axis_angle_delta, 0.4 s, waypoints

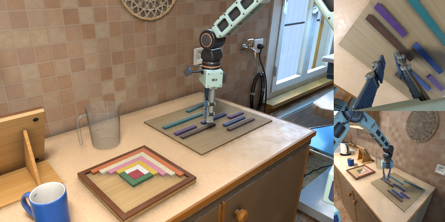R 542 -64 83, 1 0 -100, 74 -68 1, 25. Base. Camera 38 783 513, 59 -71 -39, -77 -64 -1

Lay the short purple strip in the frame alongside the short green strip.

position: -0.6 -14.9 -0.7; rotation: -0.03 0.02 1.00 21.5
